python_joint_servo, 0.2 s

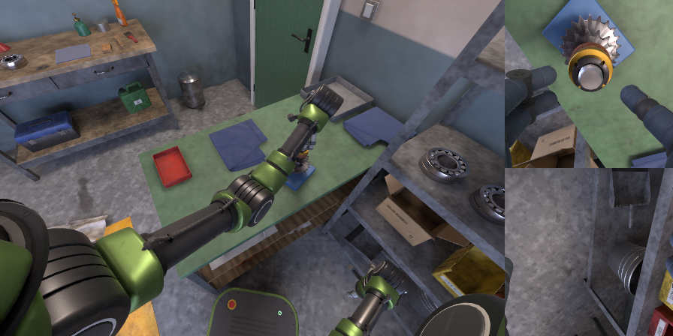R joints 41 -20 105 0 -100 0, 288 -399 722, 32 -27 -91, 68 -60 42, 126, tips 0 -75 146, 12 74 147, -12 74 147. L joints -32 49 66 -24 -83 -145, 689 -108 1057, 0 0 -100, 99 12 0, 53, tips 0 36 145, 12 -35 146, -12 -34 147. Torso joints 646. Base. Camera 106 9 1642, 58 9 -81, 15 -99 0
right.servo_j([0.716, -0.358, 1.840, 0.007, -1.741, -0.001])
right.gripper.move(0.126)
right.move_thumb(0.000, -0.075, 0.146)
right.move_index(0.012, 0.074, 0.147)
right.move_middle(-0.012, 0.074, 0.147)
left.servo_j([-0.559, 0.856, 1.155, -0.418, -1.443, -2.531])
left.gripper.move(0.053)
left.move_thumb(0.000, 0.036, 0.145)
left.move_index(0.012, -0.035, 0.146)
left.move_middle(-0.012, -0.034, 0.147)
torso.move(0.646)
base.move(0.000, 0.000, 0.000)

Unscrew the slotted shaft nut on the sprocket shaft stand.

left.servo_j([-0.560, 0.843, 1.140, -0.420, -1.418, -2.519])
left.gripper.move(0.054)
left.move_thumb(0.000, 0.036, 0.146)
left.move_index(0.012, -0.035, 0.147)
left.move_middle(-0.012, -0.035, 0.147)
